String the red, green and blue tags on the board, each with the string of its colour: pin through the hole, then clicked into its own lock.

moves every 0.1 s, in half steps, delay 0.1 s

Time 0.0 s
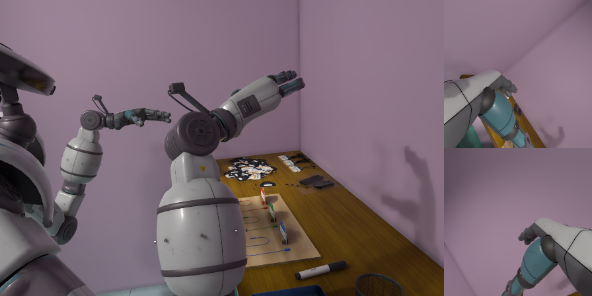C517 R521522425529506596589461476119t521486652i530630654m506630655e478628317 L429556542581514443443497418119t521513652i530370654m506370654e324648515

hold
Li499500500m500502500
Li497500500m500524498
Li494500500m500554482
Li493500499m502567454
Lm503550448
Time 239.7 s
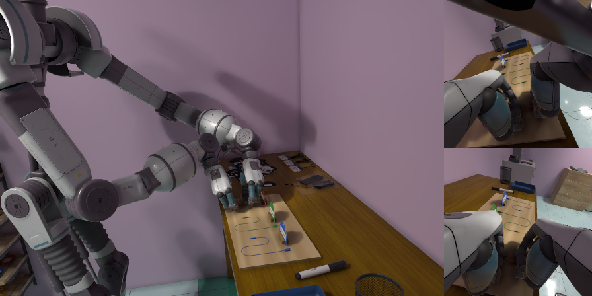C517 R501631497533594506499507400000t522551632i528563634m509556577e401590442 L511634500477597488467504594000t524451633i528434636m509445581e436553603

Rm500500501
hold
hold
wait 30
L500502500495500498500
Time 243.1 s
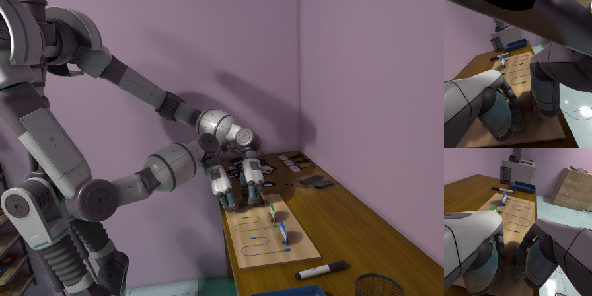C517 R501631497533594506499507400000t522551632i528563634m509556579e401590442 L511634500477597488467504594000t524451633i528434636m509445580e436553603

L501502502490500498500
L501504502488500499500
L503504501488500499500i501505497m500499499
L503504501491500500500t500495498i501506497
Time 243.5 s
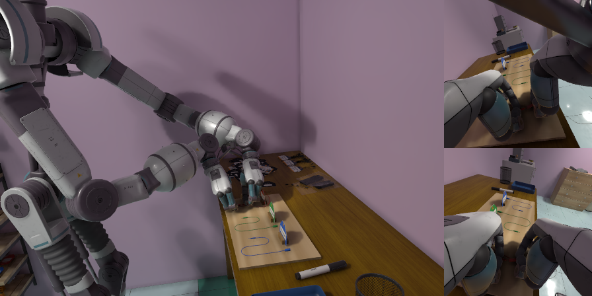C517 R501631497533594506499507400000t522551632i528563634m509556579e401590442 L511634500478596482467510594000t525451633i528434636m509445580e434554603

L500506500493500499500t500494497i501507496
Lt500493497i501508496m500500499
Lt501492497i502508495
L502504499
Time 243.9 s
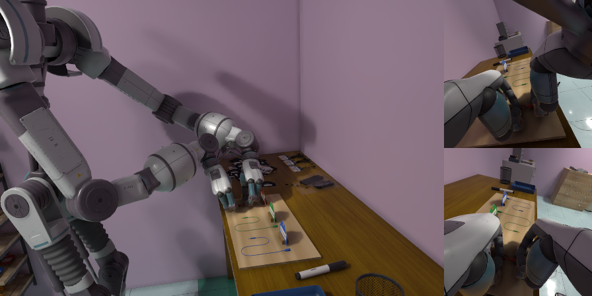C517 R501631497533594506499507400000t522551632i528563634m509556579e401590442 L511634500479595478467515593000t525450632i528434636m509444579e432556603

hold
Li500507496
hold
hold
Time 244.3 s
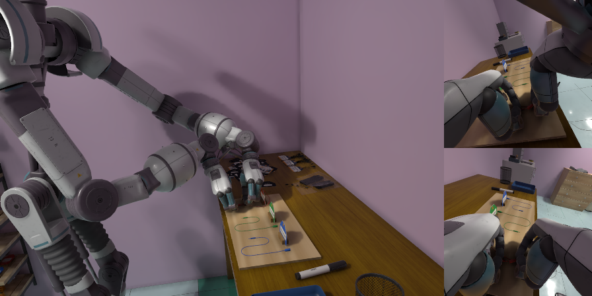C517 R501631497533594506499507400000t522551632i528563634m509556579e401590442 L511634500479595478467515593000t525449632i529435635m509444579e432556603

Rt505517491i503484490
Rm500500501
Lt500495498i501506497m500500499
Rt505514493i503487492m500501498 Lt499500500i501501499m500499497
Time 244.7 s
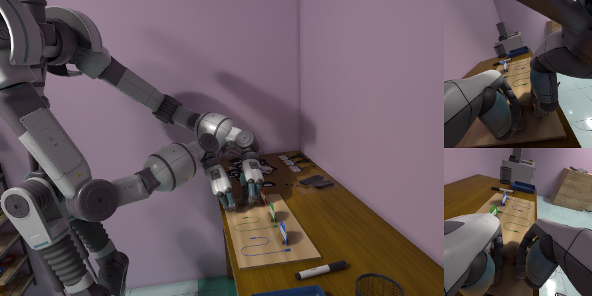C517 R501631497533594506499507400000t522551632i529563634m509556579e401590442 L511634500479595478467515593000t525449632i528435635m509444579e432556603

Rt504509495i502492494m500501497 Lt499502500i500500499m500500501
Rt503506496i502495496m500501497 Lm500501504
Rt503502498i501498498m500501497 Lm500502506
Rt501498500i497502501m500501497 Lt500499500i501502499m500501505
